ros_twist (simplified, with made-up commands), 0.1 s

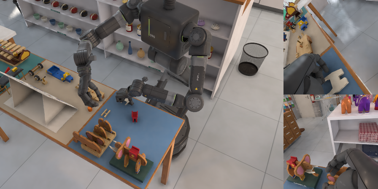R 574 51 252, -15 69 -71, 98 21 -1, 21, tips 15 29 124, 23 65 126, 6 65 125, -10 40 66, -21 39 60. L 345 -14 0, 0 0 -100, -13 99 0, 35, tips 16 -12 110, 15 -81 111, 6 -44 74, -10 -40 66, -21 -39 60. Base. Camera 994 720 1149, -49 -45 -74, -67 74 0

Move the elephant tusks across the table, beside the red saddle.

right_twist: {linear: {x: 0.000, y: 0.000, z: 0.000}, angular: {x: 0.00, y: 0.00, z: 0.00}}
right_gripper: {position: 0.021}
right_thumb: {thumb_x: 0.000, thumb_y: 0.000, thumb_z: 0.000}
right_index: {index_x: 0.000, index_y: 0.000, index_z: 0.000}
right_middle: {middle_x: 0.000, middle_y: 0.000, middle_z: 0.000}
right_ring: {ring_x: 0.000, ring_y: 0.000, ring_z: 0.000}
right_little: {little_x: 0.000, little_y: 0.000, little_z: 0.000}
left_twist: {linear: {x: -0.001, y: -0.001, z: 0.010}, angular: {x: 0.05, y: -0.01, z: -0.01}}
left_gripper: {position: 0.034}
left_thumb: {thumb_x: 0.000, thumb_y: -0.025, thumb_z: -0.018}
left_index: {index_x: 0.008, index_y: 0.027, index_z: -0.024}
left_middle: {middle_x: 0.000, middle_y: 0.000, middle_z: 0.000}
left_ring: {ring_x: 0.000, ring_y: 0.000, ring_z: 0.000}
left_little: {little_x: 0.000, little_y: 0.000, little_z: 0.000}
cmd_vel: {linear: {x: 0.000, y: 0.000}, angular: {z: 0.00}}
